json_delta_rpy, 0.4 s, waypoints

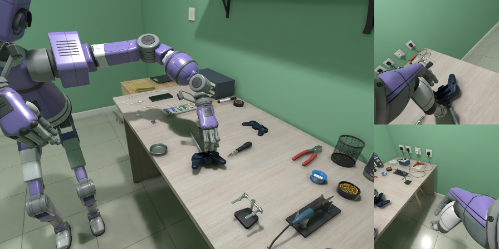R 540 97 261, -25 44 -87, 97 9 -23, 8, tips 15 31 124, 15 63 125, 6 44 75, -10 40 66. L 527 549 81, 8 -1 -100, -96 26 -8, 63, tips 15 -8 124, 21 -86 125, 4 -86 125, -12 -87 122. Camera 1074 158 550, -75 43 -50, 49 87 1

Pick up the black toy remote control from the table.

{"right": {"position": {"x": 0.0, "y": 0.1, "z": -0.1}, "thumb": {"thumb_x": 0.3, "thumb_y": -0.3, "thumb_z": 0.7}, "index": {"index_x": -0.2, "index_y": 0.0, "index_z": 0.3}, "middle": {"middle_x": 0.0, "middle_y": -0.1, "middle_z": 0.0}, "ring": {"ring_x": 0.0, "ring_y": 0.2, "ring_z": 0.5}}, "left": {"position": {"x": 17.3, "y": -21.3, "z": -34.4}, "rotation": {"roll": 0.0, "pitch": -0.1, "yaw": 0.0}, "thumb": {"thumb_x": 0.1, "thumb_y": 0.1, "thumb_z": 0.0}, "index": {"index_x": 0.1, "index_y": -0.5, "index_z": 0.1}, "middle": {"middle_x": 0.0, "middle_y": 0.2, "middle_z": 0.0}, "ring": {"ring_x": 0.0, "ring_y": -0.4, "ring_z": 0.0}}}
